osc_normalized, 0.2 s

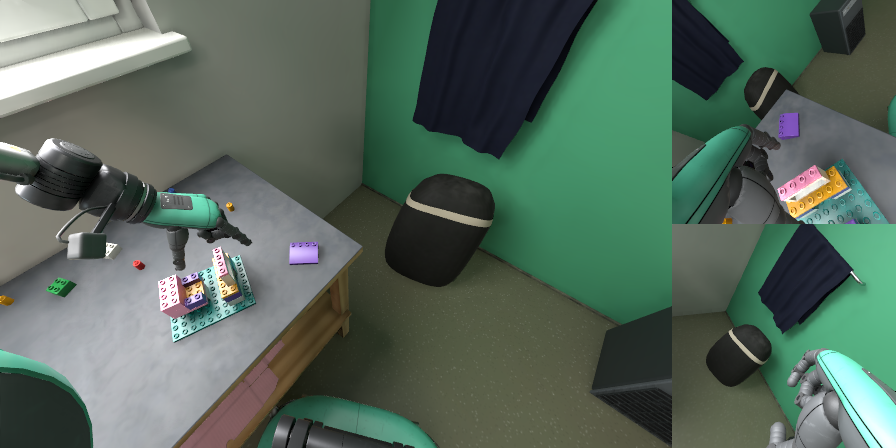R 380 -298 356, 1 0 -100, 100 0 1, 28, tips 16 17 107, 16 76 108, 7 43 74, -10 40 66, -22 40 59. L 367 299 120, -8 5 -100, -62 78 9, 71, tips 16 11 123, 15 -106 124, 6 -44 74, -10 -40 66, -22 -39 60. Base. Head 12 40. Camera 175 18 508, 59 16 -79, 20 -98 -5

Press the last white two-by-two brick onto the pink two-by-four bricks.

[0.000, 0.000, 0.000, 0.000, 0.000, 0.000, 0.42, 0.000, 0.000, 0.000, 0.000, 0.000, 0.000, 0.000, 0.000, 0.000, 0.000, 0.000, 0.000, 0.000, 0.000, 0.000, 0.001, 0.013, 0.027, 0.000, 0.000, 0.021, -0.48, 0.000, 0.000, 0.000, 0.000, 0.000, 0.000, 0.000, 0.000, 0.000, 0.000, 0.000, 0.000, 0.000, 0.000, 0.000, 0.000, 0.000, 0.000, 0.000, 0.000]
